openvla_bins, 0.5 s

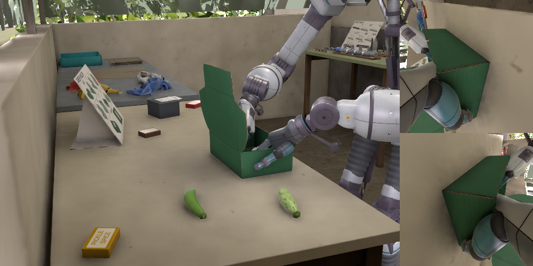R 85 37 1564, -77 63 3, 32 43 -84, 5, tips 17 45 152, 30 72 153, 6 70 152. L 175 97 1338, -73 66 -17, 29 7 -95, 5, tips 16 -37 153, 28 -63 153, 6 -61 151. Base. Camera 1285, -3 -96 -28

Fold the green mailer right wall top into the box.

128 128 128 128 128 128 15 123 112 133 128 137 131 128 130 128 128 128 128 128 128 128 0 128 128 128 128 128 128 128 128 128 128 128 128
